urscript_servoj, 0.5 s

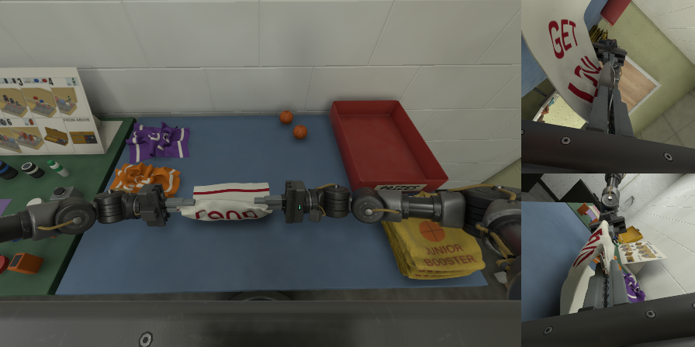R joints 51 40 -98 108 5 23 -17, 393 5 916, -3 100 0, 43 1 90, 4. L joints 46 64 -92 107 3 45 -18, 388 187 917, 3 -100 0, 43 1 90, 4. Torso joints 744. Base. Head 0 54. Camera 123 0 1430, 58 0 -81, 0 -100 0
servoj([0.8934, 0.6923, -1.7058, 1.8888, 0.0932, 0.3982, -0.2883]) # right
rq_move(246) # right
servoj([0.8063, 1.1111, -1.6085, 1.8715, 0.0493, 0.7907, -0.3203]) # left
rq_move(246) # left
set_torso([0.744])
set_base([0.000, 0.000, 0.0000])
set_head([-0.0014, 0.9489])

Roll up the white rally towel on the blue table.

servoj([0.8366, 0.6966, -1.5941, 1.8859, -0.0033, 0.4001, 0.5665]) # right
rq_move(249) # right
servoj([0.7519, 1.1076, -1.5155, 1.8619, -0.0059, 0.7997, 0.5432]) # left
rq_move(255) # left
set_base([0.000, 0.000, 0.0001])
set_head([-0.0024, 0.9489])
